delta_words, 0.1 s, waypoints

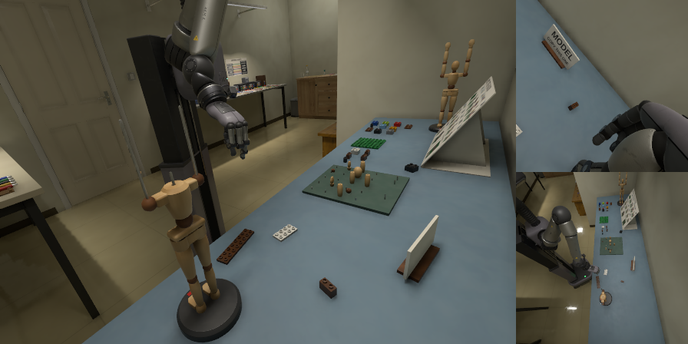R -67 174 513, -4 100 -4, 66 0 -75, 12, tips 13 22 105, 13 56 106, 5 37 62, -9 34 55. Base. Camera 1143, -5 40 91, 99 12 0

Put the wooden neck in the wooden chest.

R right 90 down 60 away 100 ccw 3 tipleft 1t500500500i500500500m500500501r500500499 B500500500
